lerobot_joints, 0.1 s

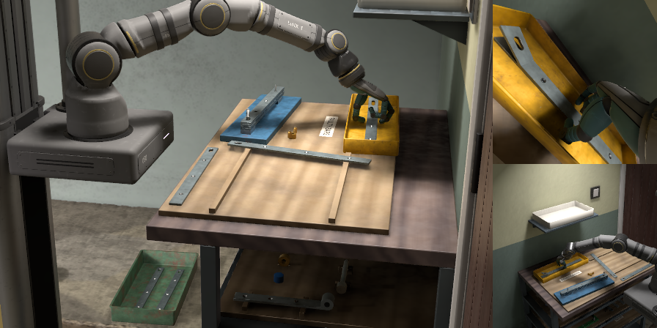R joints -32 64 -1 49 -29 38 45, 632 299 24, 0 -5 -100, 100 8 0, 19, tips 14 17 90, 14 62 92, 5 37 62. Torso joints 541. Base. Camera 714 -1591 622, -19 92 -35, 98 20 0
{"j1.pos": -32.0, "j2.pos": 64.4, "j3.pos": -1.1, "j4.pos": 49.0, "j5.pos": -28.9, "j6.pos": 37.6, "j7.pos": 45.0, "grip.pos": 24, "thumb_x.pos": 14.0, "thumb_y.pos": 17.4, "thumb_z.pos": 90.3, "index_x.pos": 13.6, "index_y.pos": 61.7, "index_z.pos": 91.6, "middle_x.pos": 5.1, "middle_y.pos": 36.6, "middle_z.pos": 61.9, "t1.pos": 540.9, "forward.pos": 0.0, "left.pos": 0.0, "turn_left.pos": 0.0}

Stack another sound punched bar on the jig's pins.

{"j1.pos": -32.0, "j2.pos": 64.2, "j3.pos": -1.1, "j4.pos": 49.0, "j5.pos": -28.8, "j6.pos": 37.8, "j7.pos": 44.9, "grip.pos": 24, "thumb_x.pos": 13.9, "thumb_y.pos": 17.3, "thumb_z.pos": 90.3, "index_x.pos": 13.6, "index_y.pos": 61.7, "index_z.pos": 91.5, "middle_x.pos": 5.1, "middle_y.pos": 36.3, "middle_z.pos": 61.7, "t1.pos": 540.9, "forward.pos": -0.1, "left.pos": -0.1, "turn_left.pos": 0.0}
